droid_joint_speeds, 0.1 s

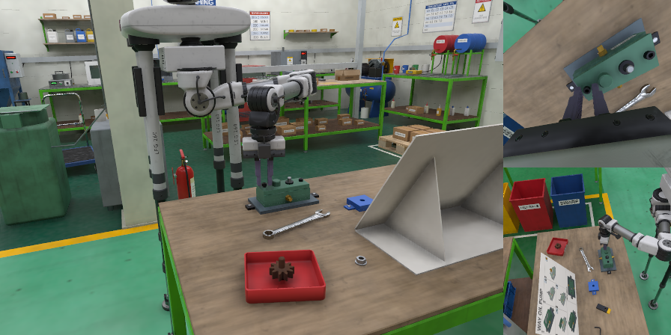R joints -80 96 87 130 83 88 -32, 594 94 76, 0 0 -100, 31 95 0, 19. Torso joints 636. Base. Camera 1435 -237 414, -90 31 -31, 34 94 -3

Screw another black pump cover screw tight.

[-0.01, 0.12, -0.03, -0.02, -0.13, -0.06, -2.16, 0.83, -0.032, 0.000, 0.000, 0.00]
